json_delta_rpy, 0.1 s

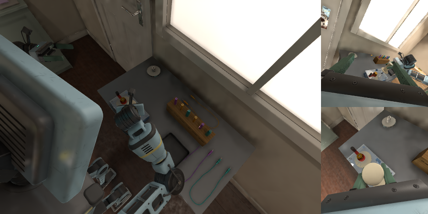R 492 66 933, 40 49 -78, 78 -62 1, 39. L 430 428 1074, 72 -69 -7, -64 -70 32, 110. Base. Camera 345 -248 1574, 33 29 -90, 69 -73 2

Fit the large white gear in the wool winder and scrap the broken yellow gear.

{"right": {"position": {"x": 0.3, "y": 0.1, "z": 5.5}, "grip": 0.26}}
